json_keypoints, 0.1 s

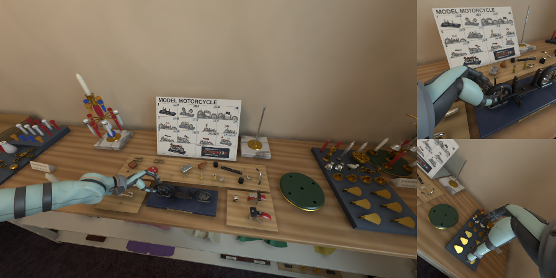R 377 -455 1149, 0 0 -100, 100 0 0, 81, tips 13 -10 103, 18 89 104, 3 90 105. L 434 253 861, -1 -65 -76, -100 4 -2, 19, tips 12 -24 105, 20 -55 105, 6 -55 105. Base. Head 6 34. Camera 145 9 1378, 74 9 -66, 11 -99 -1
{"right": {"points": [377.2, -456.0, 1268.8, 326.4, -455.5, 1149.0, 427.0, -455.5, 1148.6], "thumb": [12.6, -10.3, 103.3], "index": [17.8, 89.0, 104.3], "middle": [3.4, 89.6, 105.3]}, "left": {"points": [435.0, 330.9, 952.3, 414.9, 253.2, 861.0, 453.4, 251.8, 861.9], "thumb": [12.4, -23.8, 104.6], "index": [19.6, -54.6, 105.1], "middle": [5.5, -55.5, 105.2]}, "base": [0.0, 0.0, 0.000], "head": [0.110, 0.598]}

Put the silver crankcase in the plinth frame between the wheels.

{"right": {"points": [377.0, -456.1, 1268.9, 326.3, -455.5, 1149.1, 426.9, -455.5, 1148.7]}, "left": {"points": [435.2, 334.7, 962.9, 415.1, 257.2, 871.5, 453.6, 255.7, 872.4], "thumb": [12.5, -23.6, 104.6], "index": [19.6, -55.2, 105.1], "middle": [5.1, -55.1, 105.2]}, "base": [0.0, 0.1, 0.000]}
